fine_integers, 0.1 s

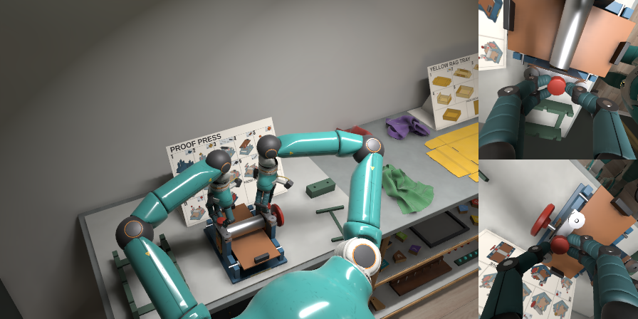R 430 -179 179, 1 -1 -100, -53 85 -1, 24, tips 0 -20 145, 12 22 146, -12 21 147. L 447 -19 178, -1 0 -100, -99 -12 1, 18, tips 0 18 144, 12 -19 146, -12 -17 146. Base. Camera -372 443 1177, 65 -42 -63, -54 -84 0
42958,-17884,17925,-8728,30147,-143,2438,0,-2026,14482,1151,2175,14638,-1152,2069,14652,44733,-1859,17848,23434,-20829,-33,1847,0,1768,14416,1151,-1873,14580,-1152,-1704,14599,0,0,0

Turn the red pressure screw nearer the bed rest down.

43061,-17895,18025,-15752,27122,-127,3632,0,-2826,14482,1152,2975,14638,-1151,2869,14652,44636,-2035,17927,23308,-20947,-30,392,0,-744,13209,1151,415,13583,-1152,317,13734,6,0,1
